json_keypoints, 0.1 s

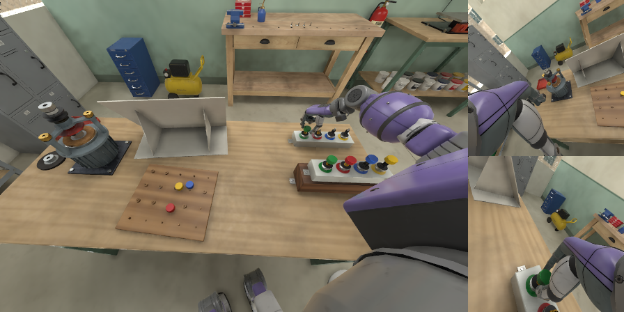R 482 -537 87, 1 0 -100, 97 24 1, 17, tips 15 24 124, 15 68 126, 6 44 74, -10 40 66. L 339 382 429, 0 0 -100, -100 0 0, 96, tips 15 12 123, 21 -106 124, 4 -106 125, -12 -107 122. Base. Head -24 53. Camera 146 -30 567, 55 -25 -80, -41 -91 0
{"right": {"points": [481.1, -537.4, 207.2, 464.1, -541.4, 87.1, 499.5, -532.6, 87.3], "thumb": [15.0, 24.3, 124.4], "index": [14.9, 68.0, 125.8], "middle": [6.3, 43.6, 74.0], "ring": [-10.3, 39.8, 65.6]}, "left": {"points": [338.6, 382.8, 549.4, 280.8, 382.5, 429.3, 396.8, 382.5, 429.5], "thumb": [15.1, 12.0, 123.1], "index": [21.1, -105.7, 124.2], "middle": [4.0, -106.2, 125.3], "ring": [-12.5, -106.9, 121.5]}, "base": [0.0, 0.0, 0.000], "head": [-0.420, 0.926]}

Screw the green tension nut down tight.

{"right": {"points": [481.1, -537.2, 207.2, 472.0, -538.9, 87.1, 491.6, -534.8, 87.3], "thumb": [15.0, 27.4, 124.4], "index": [14.9, 61.0, 125.8], "middle": [6.3, 44.0, 73.7], "ring": [-10.3, 39.8, 65.7]}, "left": {"points": [338.7, 382.8, 549.3, 280.9, 382.5, 429.3, 396.9, 382.5, 429.4]}, "base": [0.1, 0.0, 0.000], "head": [-0.423, 0.926]}
